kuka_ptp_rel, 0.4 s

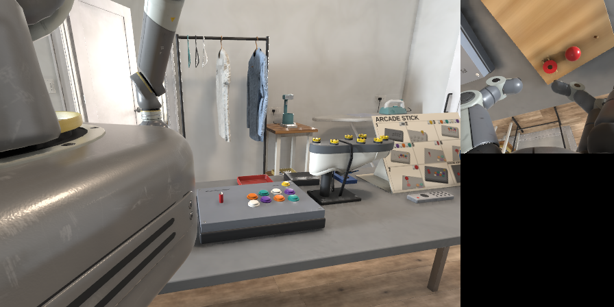R joints -8 56 33 91 -54 54 -57, 574 307 115, -1 -1 -100, -19 98 -1, 44, tips 0 -35 158, 30 125 157, 0 32 160, -30 124 158. Torso joints 850. Base. Camera 10 -178 377, 89 37 -27, 38 -93 -2

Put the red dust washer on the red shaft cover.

PTP_REL {A1 -2.46, A2 3.57, A3 0.03, A4 -3.50, A5 -1.53, A6 0.08, A7 -4.11}
GRIP(44.4)
